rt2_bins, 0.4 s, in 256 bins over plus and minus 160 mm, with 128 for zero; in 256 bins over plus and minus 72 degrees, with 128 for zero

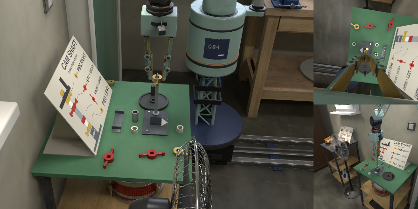R 736 -295 238, 0 0 -100, -1 -100 0, 35. Camera 1955 -280 979, -81 -1 -59, -3 100 3

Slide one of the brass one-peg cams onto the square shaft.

0 128 128 85 128 128 128 255
